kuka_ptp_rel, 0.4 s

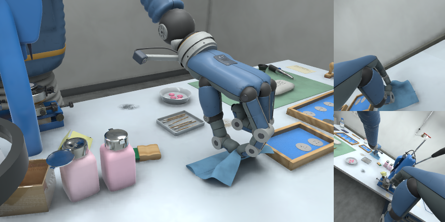R joints 152 5 55 141 82 50 -49, 416 -11 254, 0 0 -100, 100 0 0, 154, tips 26 -17 196, 37 167 199, 7 168 200, -22 168 194. L joints 99 -6 -14 54 8 12 13, 1033 304 39, 37 3 -93, -92 -15 -37, 0, tips 30 -60 175, 34 -84 177, 11 -72 102, -19 -69 90. Torso joints 276. Camera 1313 -66 346, -74 50 -44, 55 84 3

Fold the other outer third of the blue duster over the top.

R: PTP_REL {A1 -0.11, A2 -0.04, A3 -0.09, A4 -0.19, A5 0.02, A6 -0.05, A7 -0.18}
L: PTP_REL {A1 -2.08, A2 -3.47, A3 -2.45, A4 11.07, A5 5.88, A6 27.06, A7 1.13}
